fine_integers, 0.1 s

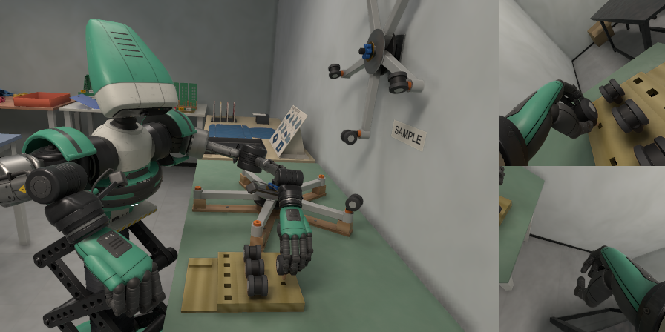R 481 -401 206, 0 0 -100, 99 10 0, 2, tips 18 35 107, 18 60 108, 6 44 75, -10 40 66, -21 39 60. L 596 -1 99, 8 -14 -99, -50 85 -16, 43, tips 16 -18 124, 21 -76 125, 4 -75 126, -13 -75 122, -28 -72 109. Base. Camera 811 -723 590, -40 86 -31, 90 43 6
48144,-40060,20633,-21042,-23303,58,156,1765,3522,10659,1806,5972,10828,638,4383,7457,-978,4013,6628,-2150,3876,6004,59568,-98,9860,-8101,29858,-2469,4278,1589,-1755,12447,2072,-7560,12535,391,-7505,12550,-1266,-7494,12172,-2794,-7168,10949,0,0,0

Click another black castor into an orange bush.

48135,-40055,20657,-21044,-23305,51,153,1761,3515,10660,1814,5963,10860,626,4409,7409,-984,3997,6672,-2094,3884,6040,59494,-123,14518,-8094,29871,-2469,2810,1671,-4707,11644,2072,-5968,12230,377,-6629,12337,-1202,-7050,12096,-2787,-7152,10948,1,-3,-1
